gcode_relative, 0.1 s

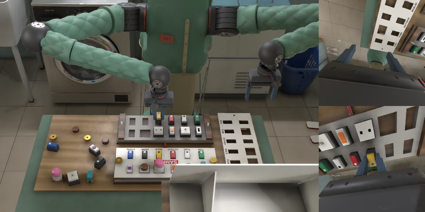R 617 -56 65, 0 0 -100, 7 -100 0, 23. L 592 343 181, 0 0 -100, 7 -100 0, 90. Base. Camera 1801 -2 1232, -73 -3 -68, -6 100 2

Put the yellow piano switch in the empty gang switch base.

T1 G91 G1 X-0.5 Y0.2 Z-2.2 A0.0 B-0.2 C0.2 S13.8
